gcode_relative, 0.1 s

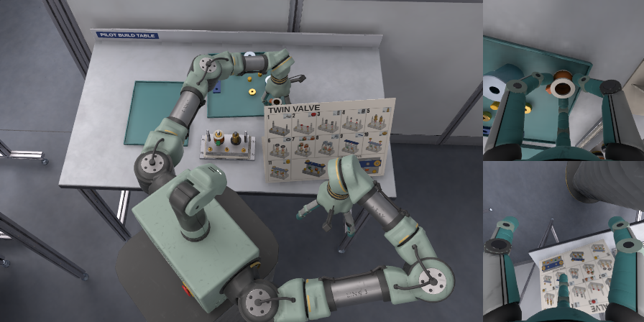R 356 -141 289, 0 0 -100, 0 100 0, 142, tips 0 -82 147, 71 41 147, -71 41 147. L 613 341 34, 0 0 -100, 10 -100 0, 37, tips 0 25 147, 23 -14 147, -23 -13 147. Base. Camera -85 -329 1436, 28 36 -89, 77 -64 -2

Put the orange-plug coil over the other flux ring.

T2 G91 G1 X0.0 Y0.0 Z0.0 A0.0 B0.0 C0.0 S20.9
T2 M100 (thumb) 0.0 -4.7 -1.8
T2 M100 (index) -5.4 3.0 -1.8
T2 M100 (middle) 2.4 2.0 -1.8
